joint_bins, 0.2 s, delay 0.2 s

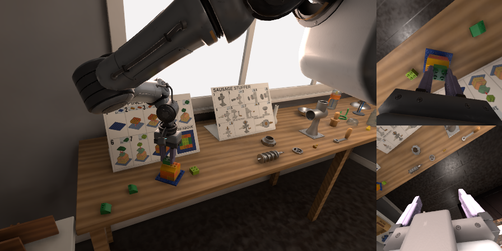R joints -24 134 32 114 -71 35 142, 428 -346 544, 0 0 -100, 0 -100 0, 94. L joints 15 55 -39 93 -71 -34 79, 362 384 99, 0 0 -100, 42 91 0, 30. Torso joints 698. Base. Camera -302 386 595, 88 -10 -46, -9 -99 5

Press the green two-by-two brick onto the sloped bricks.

128 128 128 128 128 128 128 255 129 127 127 127 128 127 127 0 128 128 128 128
